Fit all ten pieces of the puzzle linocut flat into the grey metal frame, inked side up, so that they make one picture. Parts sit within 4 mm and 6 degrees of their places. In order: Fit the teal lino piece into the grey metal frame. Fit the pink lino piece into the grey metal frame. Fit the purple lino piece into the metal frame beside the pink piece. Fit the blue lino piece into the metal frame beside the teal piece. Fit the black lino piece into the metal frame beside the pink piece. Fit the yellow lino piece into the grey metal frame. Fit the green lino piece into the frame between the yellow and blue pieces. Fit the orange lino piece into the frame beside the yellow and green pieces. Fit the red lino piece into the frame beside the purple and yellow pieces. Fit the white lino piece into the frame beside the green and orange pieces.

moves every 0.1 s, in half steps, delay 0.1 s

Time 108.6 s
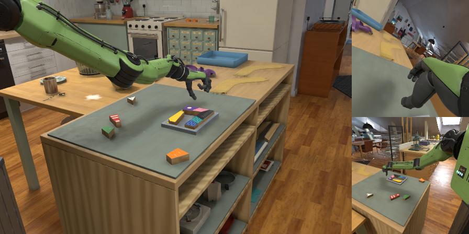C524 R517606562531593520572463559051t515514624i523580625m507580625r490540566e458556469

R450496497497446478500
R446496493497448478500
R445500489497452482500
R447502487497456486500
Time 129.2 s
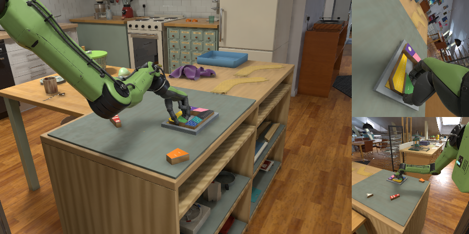C524 R498617515526591469568505573031t515522624i523571625m507567625r490543556e451565440

hold
hold
R498500498504498499500
R498500498506498499500t501511498i499496499m499496499
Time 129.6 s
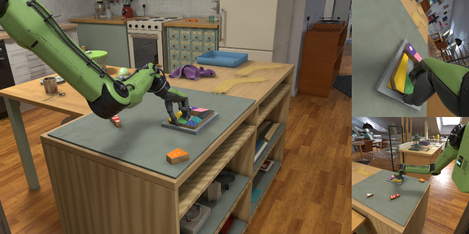C524 R498617515527592470567504574031t515522624i523571625m507566625r490543556e451565439

R498500498504500499500t500504500i500498500m500499500
Rt500499500i500501500m500501500
Rt500498500i500502500m500502500
Rt500497500i500503500m500503500
Rt500496500i500504500m500504500
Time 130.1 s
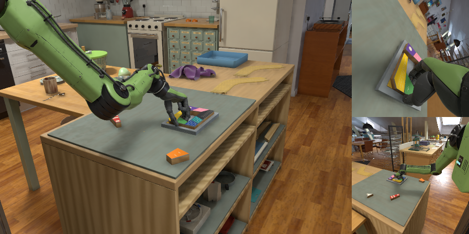C524 R498617515527592472567503574035t514520624i523573625m507569626r490543556e451565438

Rt501493500i500505500m500509500r500498504
Rt501493500i501503500r500497506
Rt501496500r500498507
Rt500501500r500500506
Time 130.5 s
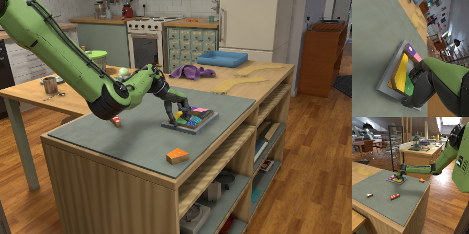C524 R498617515527592472567503574049t515513624i523578625m507577626r490540560e451565438

Rr500500504
Ri500501500
Rr500500501
hold
Rm499500499
hold
